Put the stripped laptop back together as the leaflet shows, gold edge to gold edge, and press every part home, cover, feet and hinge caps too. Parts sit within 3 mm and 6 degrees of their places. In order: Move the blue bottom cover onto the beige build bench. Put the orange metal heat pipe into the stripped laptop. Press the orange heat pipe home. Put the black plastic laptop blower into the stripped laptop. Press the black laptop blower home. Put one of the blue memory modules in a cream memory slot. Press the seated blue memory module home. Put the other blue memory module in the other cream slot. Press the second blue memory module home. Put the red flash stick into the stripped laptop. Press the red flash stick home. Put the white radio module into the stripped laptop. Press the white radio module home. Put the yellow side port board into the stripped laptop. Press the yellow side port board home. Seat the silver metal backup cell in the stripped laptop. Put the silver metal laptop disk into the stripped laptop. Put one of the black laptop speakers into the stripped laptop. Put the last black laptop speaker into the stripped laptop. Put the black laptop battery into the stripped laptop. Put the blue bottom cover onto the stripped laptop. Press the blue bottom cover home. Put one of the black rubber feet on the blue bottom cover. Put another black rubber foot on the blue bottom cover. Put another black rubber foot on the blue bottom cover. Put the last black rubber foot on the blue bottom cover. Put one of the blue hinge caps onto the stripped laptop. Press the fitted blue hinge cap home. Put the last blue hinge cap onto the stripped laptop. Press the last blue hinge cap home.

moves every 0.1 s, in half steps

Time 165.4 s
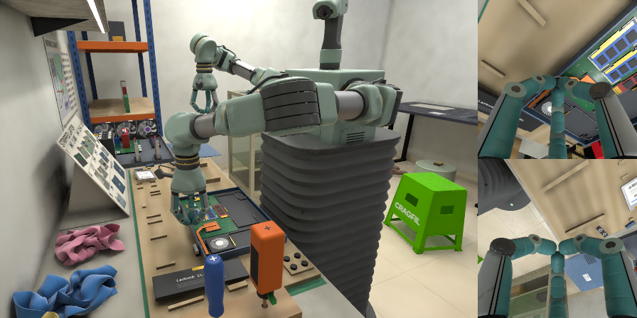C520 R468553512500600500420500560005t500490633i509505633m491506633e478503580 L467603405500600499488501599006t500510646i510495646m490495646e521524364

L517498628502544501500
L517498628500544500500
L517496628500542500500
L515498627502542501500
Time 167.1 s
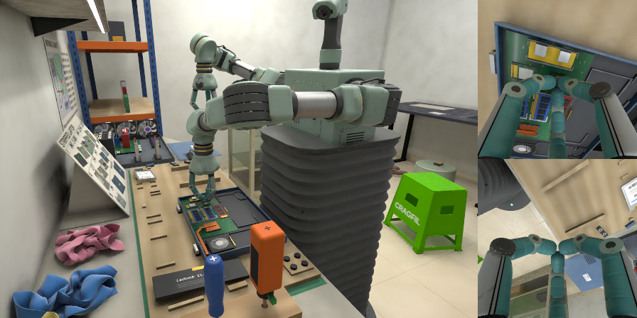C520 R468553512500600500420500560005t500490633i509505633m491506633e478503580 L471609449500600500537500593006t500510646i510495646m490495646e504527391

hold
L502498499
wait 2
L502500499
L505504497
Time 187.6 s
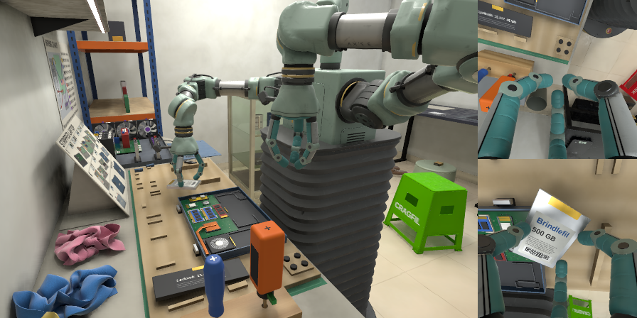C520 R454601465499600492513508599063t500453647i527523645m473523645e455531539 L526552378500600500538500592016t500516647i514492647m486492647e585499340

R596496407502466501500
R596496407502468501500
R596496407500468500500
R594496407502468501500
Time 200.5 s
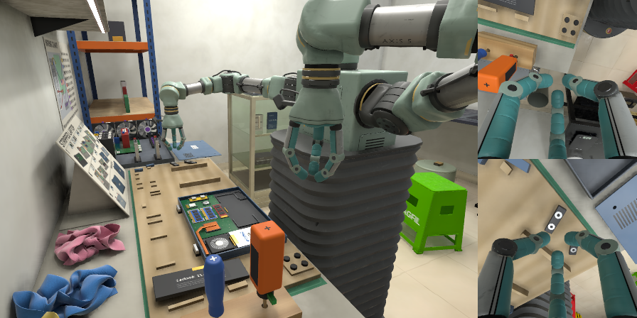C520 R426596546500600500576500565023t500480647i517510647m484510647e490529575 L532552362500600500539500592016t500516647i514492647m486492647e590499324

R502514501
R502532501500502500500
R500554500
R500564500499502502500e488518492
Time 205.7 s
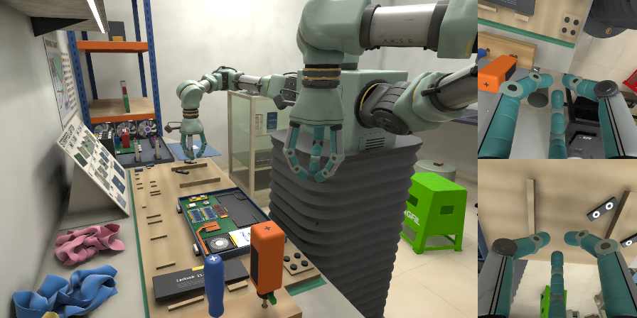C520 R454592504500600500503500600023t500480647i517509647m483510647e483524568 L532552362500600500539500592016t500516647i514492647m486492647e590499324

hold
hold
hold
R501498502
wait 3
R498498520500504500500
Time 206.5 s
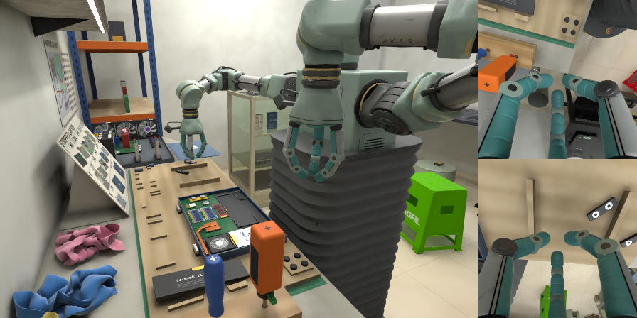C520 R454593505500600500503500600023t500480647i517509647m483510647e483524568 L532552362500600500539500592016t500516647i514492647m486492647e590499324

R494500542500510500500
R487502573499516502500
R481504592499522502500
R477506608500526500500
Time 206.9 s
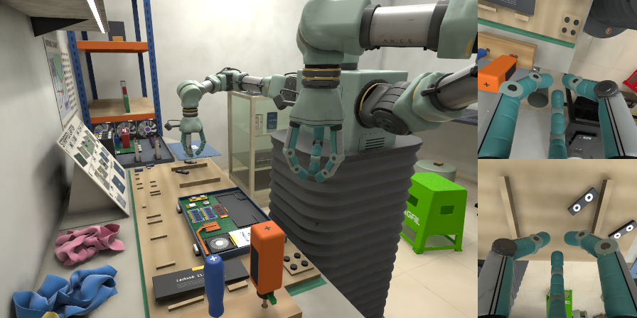C520 R452593514500600500511501599023t500480647i517509647m483510647e489526574 L532552362500600500539500592016t500516647i514492647m486492647e590499324

R475506614502526501500
R476506616502526501500
R476504616502526501500
R477504612500526500500
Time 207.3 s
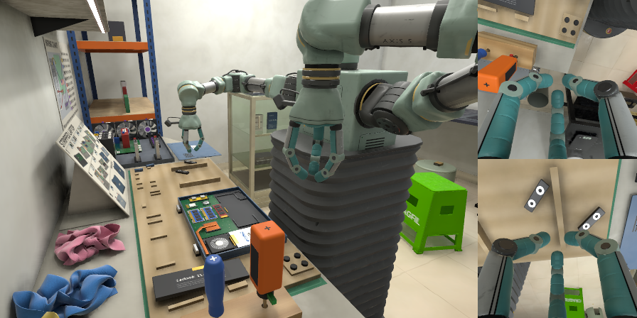C520 R447595537500600500528500596023t500480647i517509647m483510647e498529583 L532552362500600500539500592016t500516647i514492647m486492647e590499324

R477504606500526500500
R483504587502522501500
R487502565502516501500
R493498538
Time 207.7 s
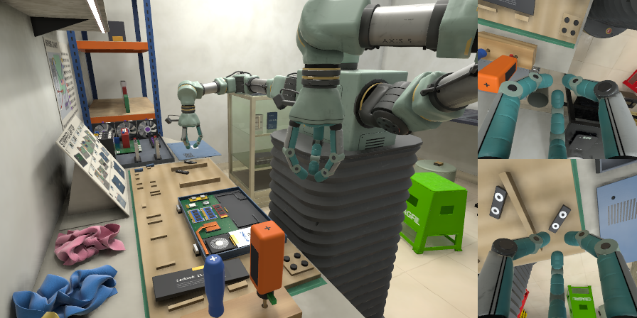C520 R443596551500600500539500592023t500480647i517509647m483510647e504531586 L532552363500600500539500592016t500516647i514492647m486492647e590499324

hold
hold
hold
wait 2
R502514499
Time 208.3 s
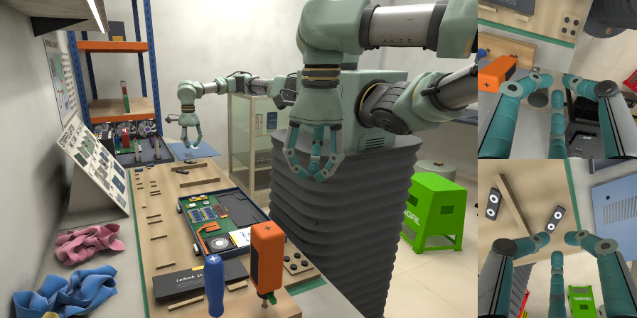C520 R443596552500600500540500592023t500480647i517509647m483510647e504531587 L532552362500600500539500592016t500516647i514492647m486492647e590499324

R502532499
R502556499
R500566500
R501566498
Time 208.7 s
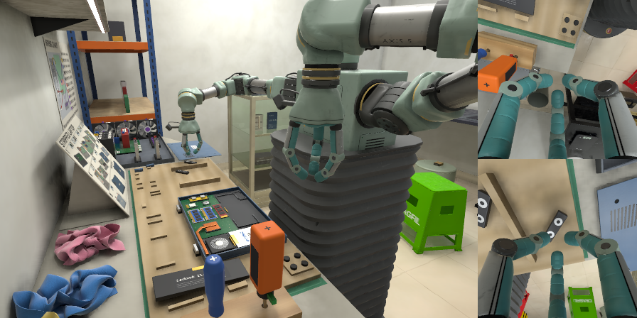C520 R443605552500600500540500592023t500480647i517509647m483510647e503532586 L532552362500600500539500592016t500516647i514492647m486492647e590499324

R501556498499500502500
R502540499
R502528501
R502514501
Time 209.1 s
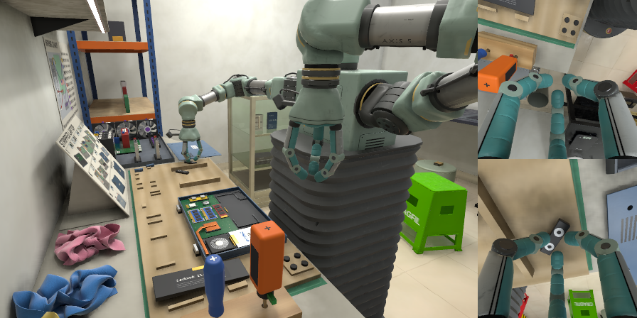C520 R443613552500600500540500592023t500480647i517509647m483510647e502533585 L532552362500600500539500592016t500516647i514492647m486492647e590499324

hold
hold
hold
Rt500504500i495498500m504498500
Rt500505500i495497500
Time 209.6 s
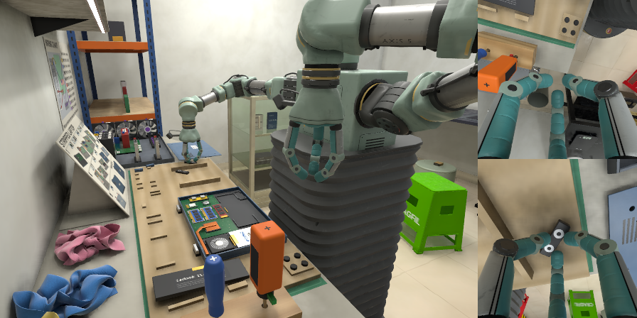C520 R443613552500600500540500592019t500482647i515509647m484509647e502533585 L532552362500600500539500592016t500516647i514492647m486492647e590499324

Rt500505500i495497499m504498500
R502498499t500505500i498499499m505497500
R502500499t500505500
R502502499t500505500m505496500
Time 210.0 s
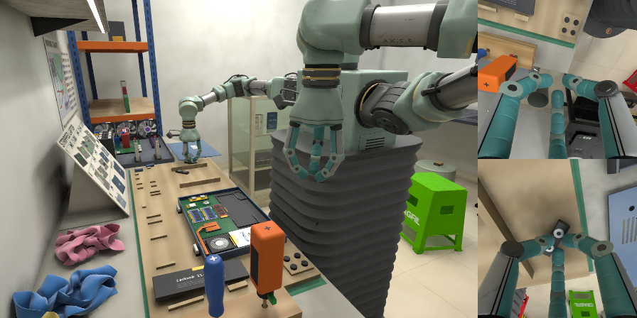C520 R443613552499600500540500592013t500487647i513509647m488509648e502533585 L532552362500600500539500592016t500516647i514492647m486492647e590499324

R502504501t500500499m506495499
Rt500499499m507494498
Rm507493498
R502502501t500505499i496496498m506494496
Rt500510497i490494495m511491492
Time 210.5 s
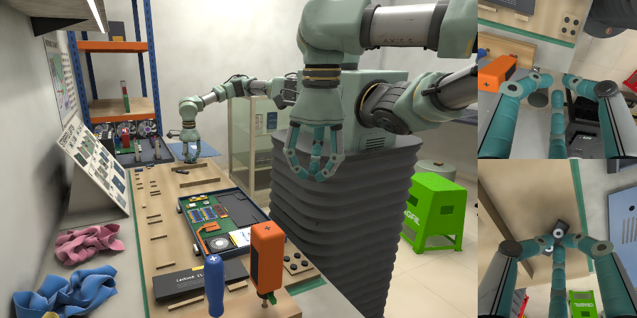C520 R443613552499600500540500592011t500486646i512508647m492508649e502533585 L532552362500600500539500592016t500516647i514492647m486492647e590499324

Rt500513494i486491492m514489489
hold
Ri491491493
hold
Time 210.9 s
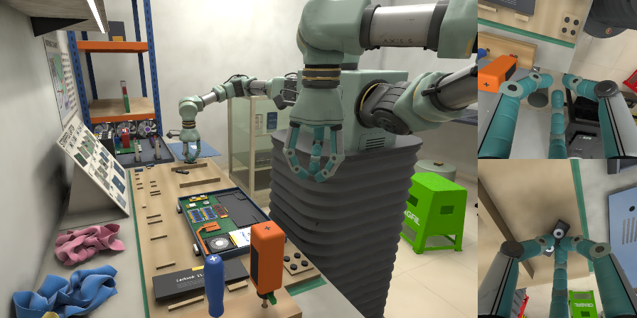C520 R443613552499600500540500592006t500487647i508508645m496508646e502533585 L532552362500600500539500592016t500516647i514492647m486492647e590499324

hold
R504496501
R504490501
R502486501
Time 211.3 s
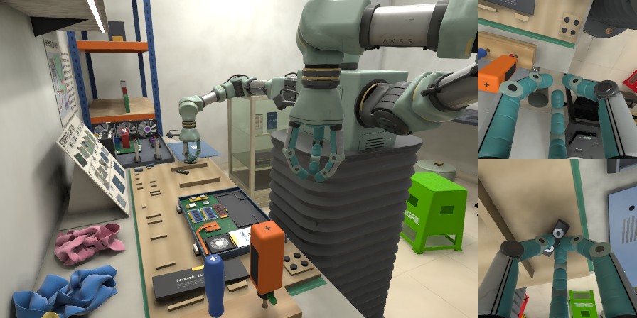C520 R443613552500600500540500592006t500486647i508508645m496508646e502533585 L532552362500600500539500592016t500516647i514492647m486492647e590499324

R502482501
R502484499
hold
hold
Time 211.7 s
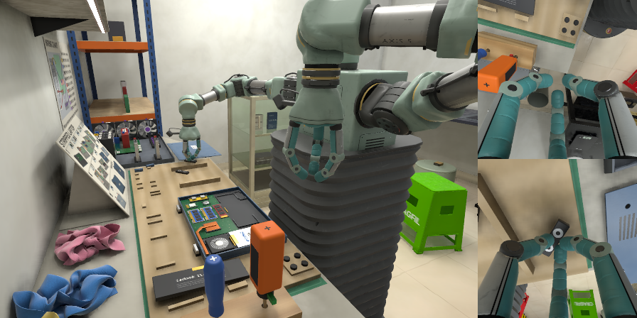C520 R443611552500600500540500592006t500486647i508507645m496507646e502533586 L532552362500600500539500592016t500516647i514492647m486492647e590499324

hold
R504482495
R507466490500498500500
R514464479500490500500
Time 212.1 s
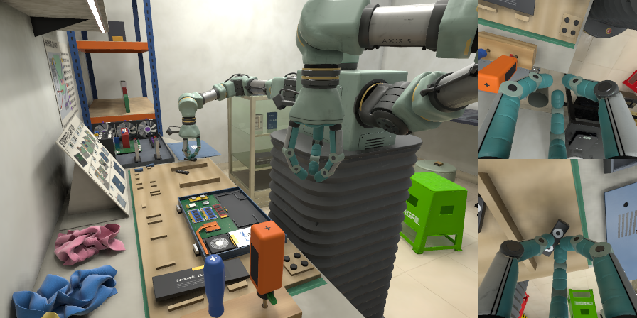C520 R443608551499600500539500592006t500486647i508507645m496507645e503533586 L532552363500600500539500592016t500516647i514492647m486492647e590499324

R522474469498478499500
R529486457498468499500
R534492449499462498500
R535496444499458498500
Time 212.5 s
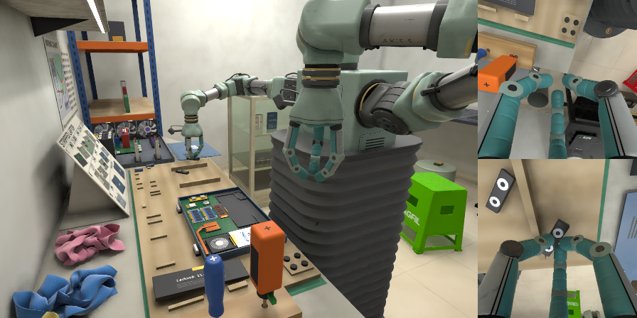C520 R448606544500600499522501598006t500486647i508507645m496507645e503532586 L532552362500600500539500592016t500516647i514492647m486492647e590499324

R538498440499456498500
R538498440498454499500
R538496440498454499500
R538496440499456498500
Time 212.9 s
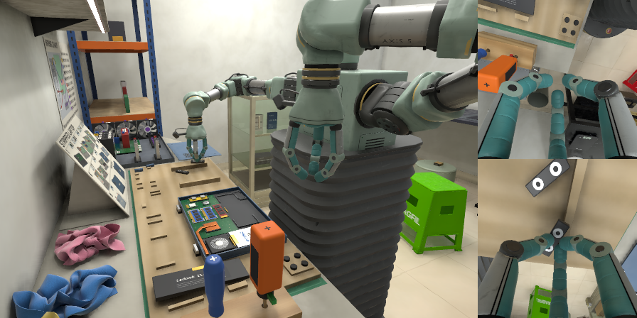C520 R453606535501600499498501600006t500486647i508507645m496507645e501532585 L532552362500600500539500592016t500516647i514492647m486492647e590499324

R538498440499456498500
R538498440497456497500
R538498442496456499500
R538498440496454499500
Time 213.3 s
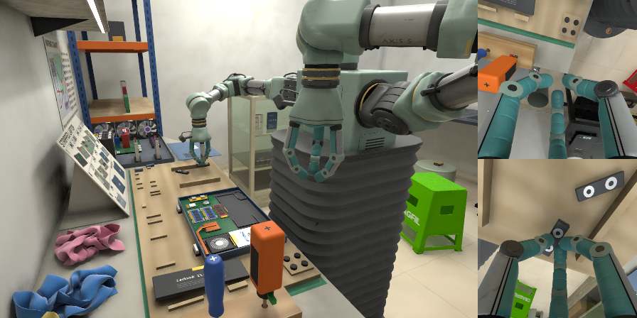C520 R459606525503600498472503596006t500486647i508507645m496507645e497532582 L532552362500600500539500592016t500516647i514492647m486492647e590499324

R538498442498454499500e466492473
R538498440499456498500
R538496440499456498500
R538498440499456498500
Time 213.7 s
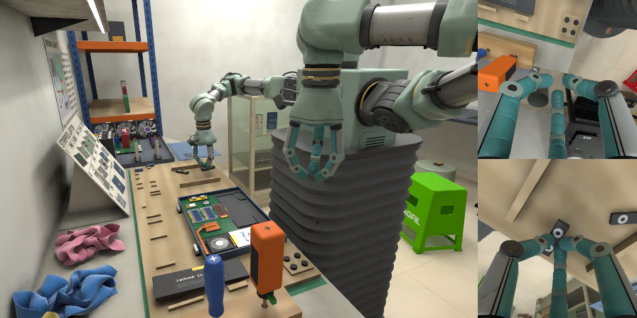C520 R466606513504600498445504583006t500486647i508507645m496507645e492531578 L532552362500600500539500592016t500516647i514492647m486492647e590499324

R538498442498456499500
R538498442496456499500
R538498440496454499500
R536498440497454497500e456492450 Le497500503
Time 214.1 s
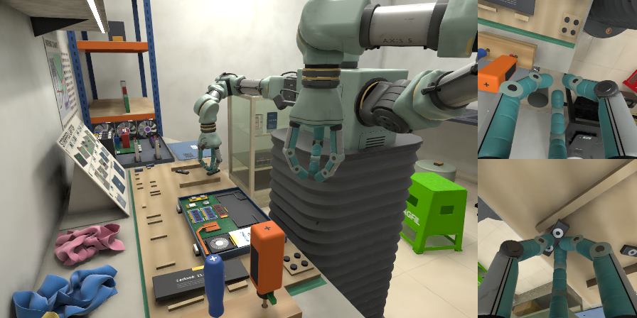C520 R473606503506600498424505565006t500486647i508507645m496507645e486531572 L532552362500600500539500592016t500516647i514492647m486492647e590499324

R536498440499456498500
R538496442499456498500
R538496442498456499500
R538498442498456499500
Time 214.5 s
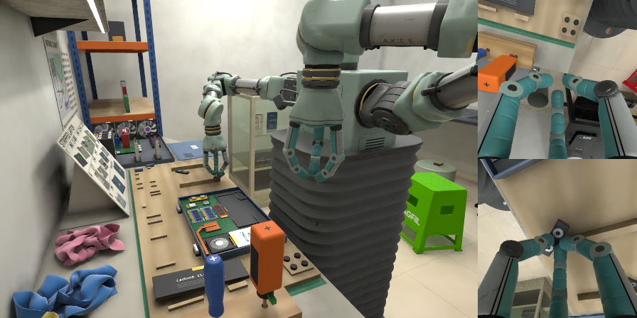C520 R479606493507600499410507543006t500486647i508507645m496507645e478530562 L532552362500600500539500592016t500516647i514492647m486492647e590499324

R538498440498456499500
R538498440499456498500
R538498440497454497500
R538498442497454497500
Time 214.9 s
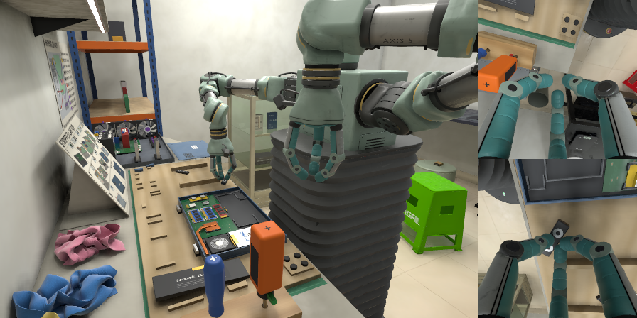C520 R485606482508600500402508518006t500486647i508507645m496507645e471529551 L532552362500600500539500592016t500516647i514492647m486492647e590499324

R538498442496456499500
R538498442498456499500
R538498442498456499500
R535498444498456499500
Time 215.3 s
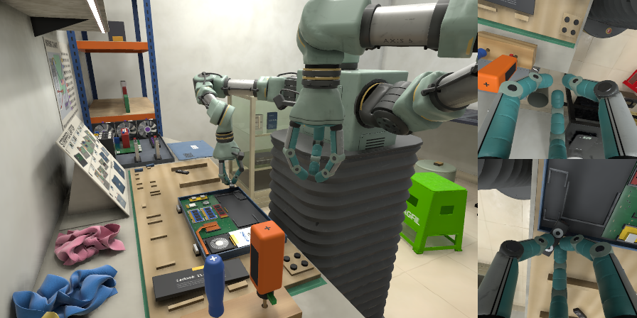C520 R491606472509600501401509491006t500486647i508507645m496507645e466529538 L532552362500600500539500592016t500516647i514492647m486492647e590499324

R535498446499458498500
R531498451499462498500
R529498458499468498500
R522498469498476499500
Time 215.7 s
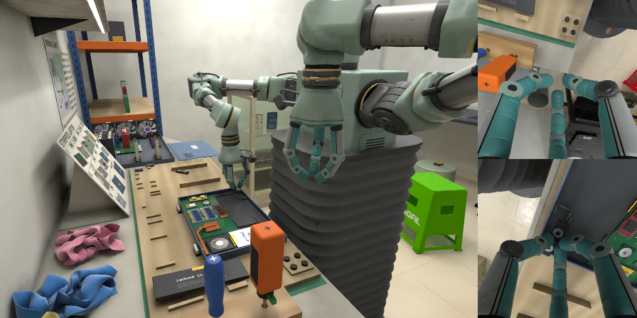C520 R496606464509600503405510470006t500486647i508507645m496507645e463528525 L532552362500600500539500592016t500516647i514492647m486492647e590499324

R517498478498482499500
hold
hold
R502498501
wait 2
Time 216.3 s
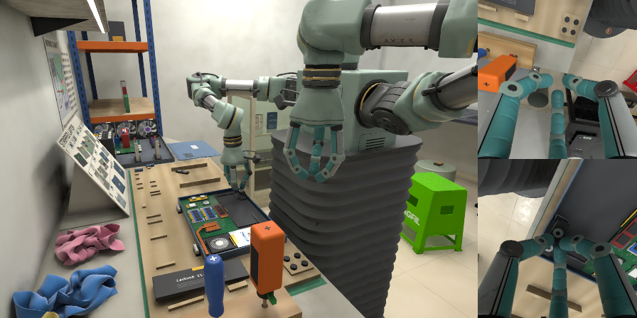C520 R497606461509600503407510464006t500486647i508507645m496507645e462528520 L532552362500600500539500592016t500516647i514492647m486492647e591499324

hold
hold
R501498504
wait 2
R499498502
hold
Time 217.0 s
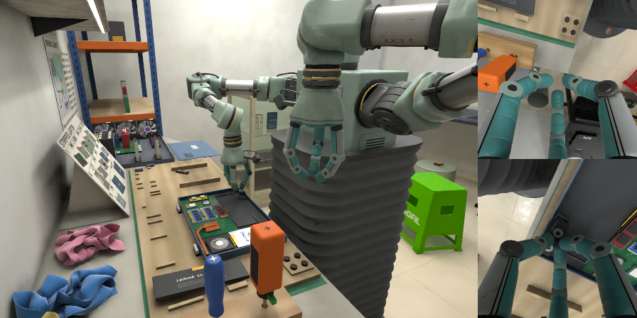C520 R497606461509600503407510464006t500486647i508507645m496507645e462528520 L532552362500600500539500592016t500516647i514492647m486492647e591499324

hold
hold
R501502502503498497500
R503504503506498493500
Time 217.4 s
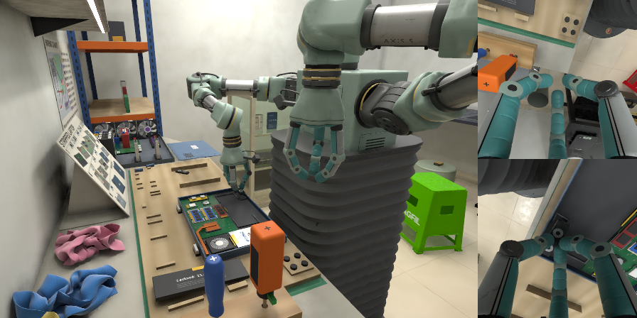C520 R497606461510599504408511464006t500486647i508507645m496507645e462528520 L532552362500600500539500592016t500516647i514492647m486492647e591499324

R503508503506498493500
R503508503504500495500
R501508502503500497500
R501508502
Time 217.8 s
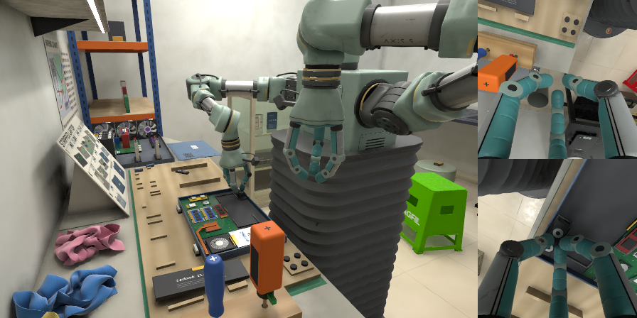C520 R497608462513599506408515463006t500486647i508507645m496507645e462530519 L532552362500600500539500592016t500516647i514492647m486492647e591499324

R501510502
R501510502
hold
R499504502
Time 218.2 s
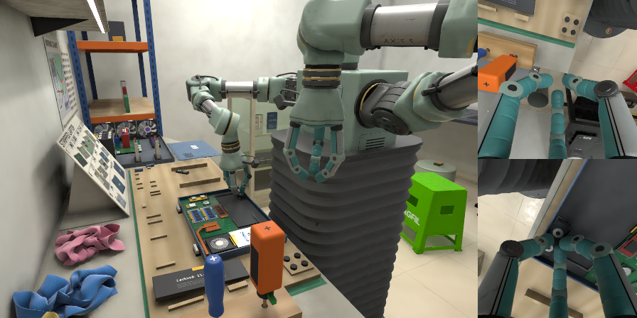C520 R497610462514599507408515464006t500486647i508507645m496507645e462531519 L532552362500600500539500592016t500516647i514492647m486492647e591499324

R502504501
R502504501
R501504502
R501504502
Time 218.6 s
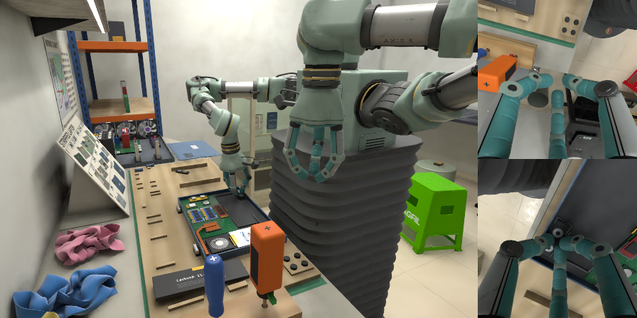C520 R497611462514599507408515464006t500486647i508507645m496507645e462531518 L532552362500600500539500592016t500516647i514492647m486492647e591499324

R501504502
R502504501
hold
R501498502
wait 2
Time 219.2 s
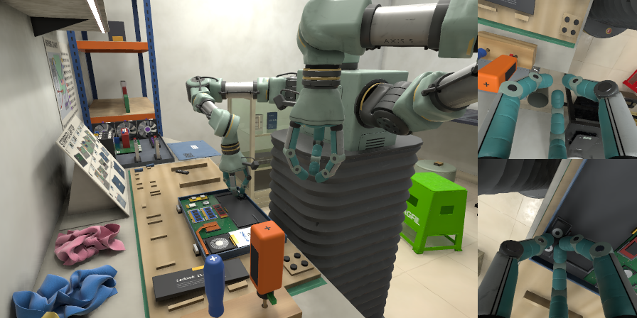C520 R497611462514599507408515464006t500486647i508507644m496507645e462532519 L532552362500600500539500592016t500516647i514492647m486492647e590499324

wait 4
Rt500511495i494494497m506493495
Rt500504497i501498500m497498499
Rt500498499i506501502m490502501
Rt500497499i507502502m490502502
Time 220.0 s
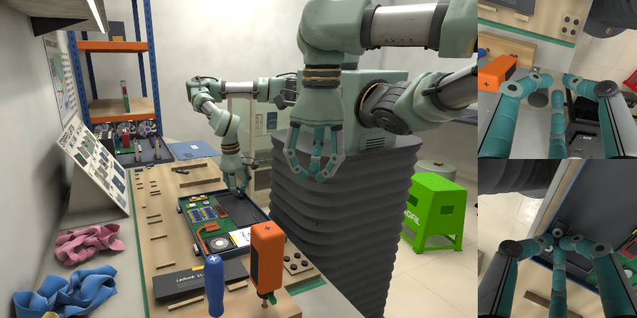C520 R497611462514599507408515464008t500485647i509507645m493507645e462532519 L532552362500600500539500592016t500516647i514492647m486492647e591499324

Rt500497500i507502502m490502502
Ri503501501m496501501
R502496501
R502492501
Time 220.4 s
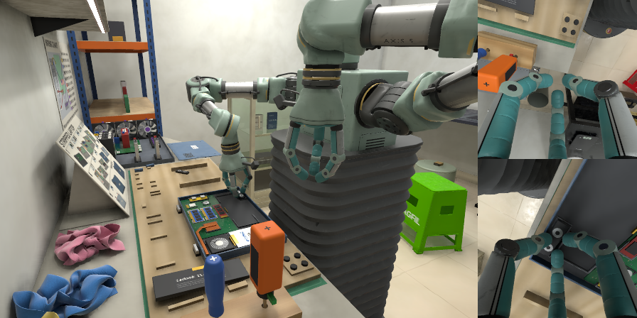C520 R497611462514599507408515464018t500483646i514508646m485509647e462532519 L532552362500600500539500592016t500516647i514492647m486492647e591499324

R501486502
R501480502
R501484502
hold
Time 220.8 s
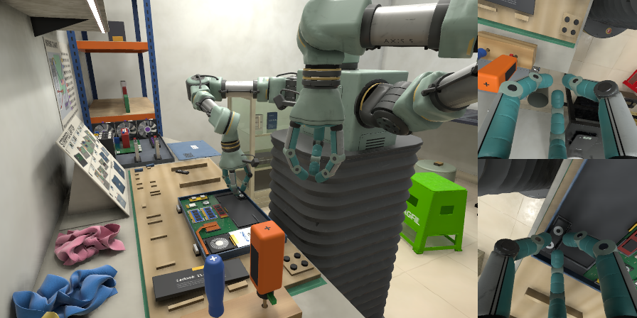C520 R497609462514599507408515464019t500482647i515508647m485509647e462530519 L532552362500600500539500592016t500516647i514492647m486492647e591499324

R501496502
hold
hold
R496478507t500498500i502501500m498501500
R489460516500504500500
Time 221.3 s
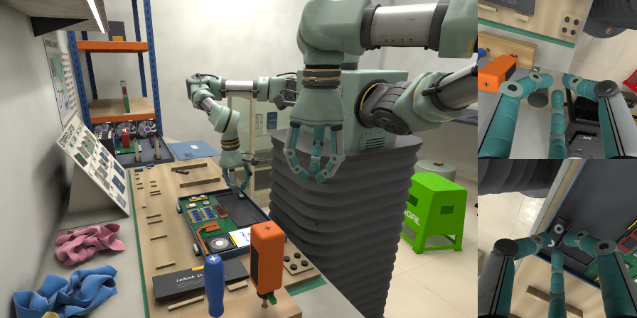C520 R497608462514599507408515464019t500482647i515509647m485509647e462529519 L532552362500600500539500592016t500516647i514492647m486492647e591499324

R471456535499526502500i502501500
R455466554501552502500
R442478569503574505500
R434484575505582506500
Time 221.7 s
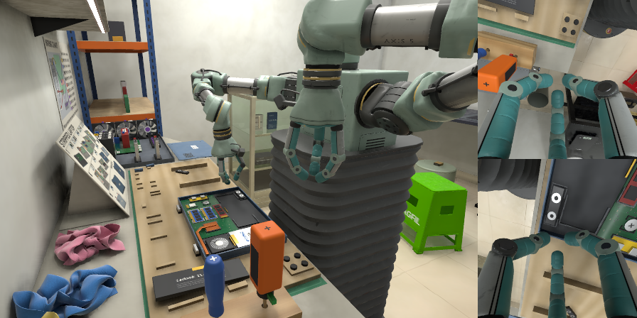C520 R491602469514599504402514487023t500481647i517510647m483510647e465526532 L532552362500600500539500592016t500516647i514492647m486492647e591499324

R432488576505584506500
R432490576505584506500
R434490576505584506500
R434490576505584506500
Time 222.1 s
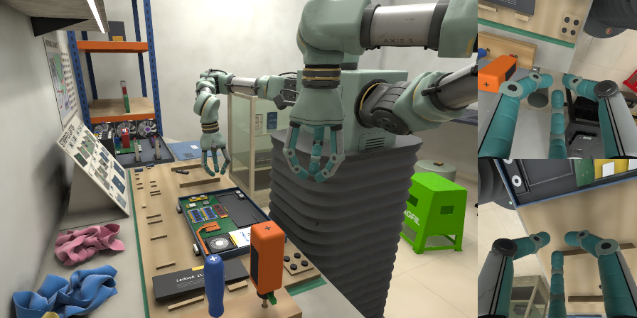C520 R477600483511599500410510542023t500481647i517510647m483510647e471526550 L532552362500600500539500592016t500516647i514492647m486492647e591499324

R434490576505586506500
R434490576505586506500
R432490576505584506500
R432490574507584506500
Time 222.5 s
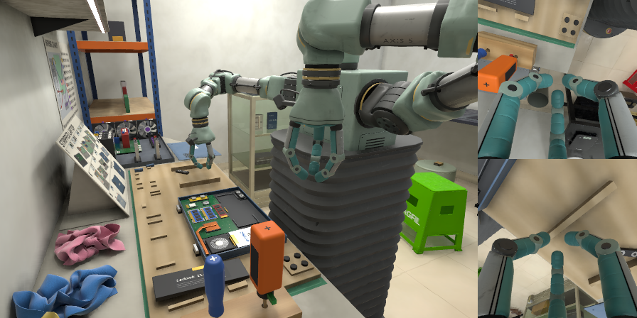C520 R465599496508600497442507581023t500481647i517510647m483510647e479528563 L532552362500600500539500592016t500516647i514492647m486492647e591499324

R432490574507584506500
R434490575505584506500
R434490575505584506500
R434492575505584506500
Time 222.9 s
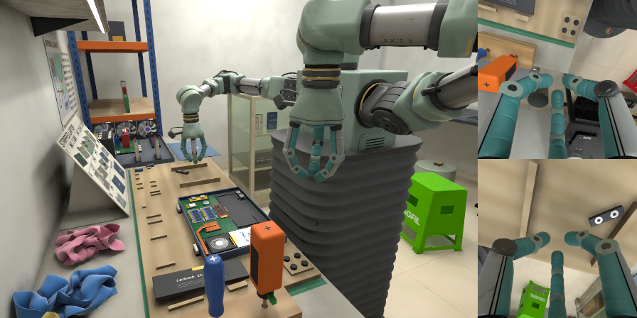C520 R453597509504600497489503599023t500481647i517510647m483510647e485529571 L532552362500600500539500592016t500516647i514492647m486492647e590499324

R435490573505582506500
R440490568505578506500
R450492556505564504500
R463494541503548503500
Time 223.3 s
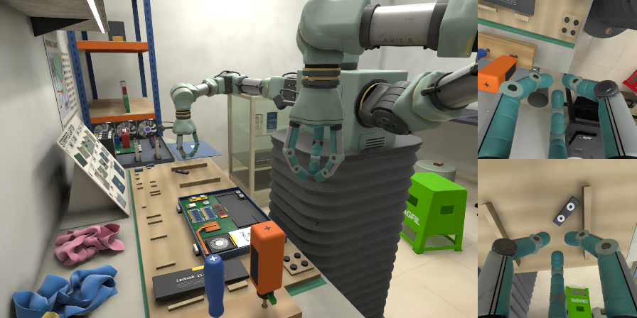C520 R443596520501600499532501595023t500481647i517510647m483510647e488529574 L532552362500600500539500592016t500516647i514492647m486492647e590499324

R478494525501528502500
hold
hold
hold
hold
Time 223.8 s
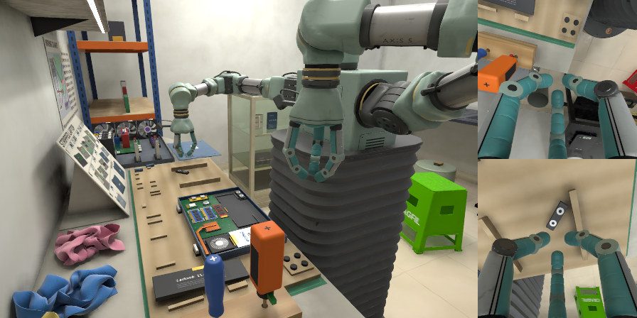C520 R441596523500600499540501592023t500481647i517510647m483510647e489529575 L532552362500600500539500592016t500516647i514492647m486492647e590499324

hold
hold
R503496497
hold
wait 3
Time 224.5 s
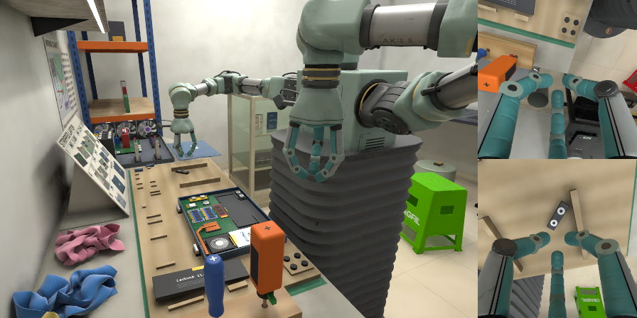C520 R441596522500600499540501592023t500481647i517510647m483510647e489529574 L532552362500600500539500592016t500516647i514492647m486492647e590499324

R502514501
R502534501e494504492
R502556501502502501500
R502568499
